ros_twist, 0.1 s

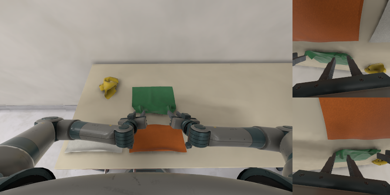R 458 -160 850, 72 16 -67, -1 98 22, 45. L 457 41 850, 72 -16 -67, 1 97 -22, 46. Base. Head 0 55. Camera 125 -1 1489, 57 0 -82, 0 -100 0

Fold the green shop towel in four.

right_twist: {linear: {x: 0.025, y: -0.042, z: 0.055}, angular: {x: -0.15, y: 0.55, z: 0.39}}
right_gripper: {position: 0.048}
left_twist: {linear: {x: 0.021, y: 0.046, z: 0.057}, angular: {x: 0.16, y: 0.51, z: -0.40}}
left_gripper: {position: 0.046}
cmd_vel: {linear: {x: 0.000, y: 0.000}, angular: {z: 0.00}}
head: {pan: 0.00, tilt: 0.00}
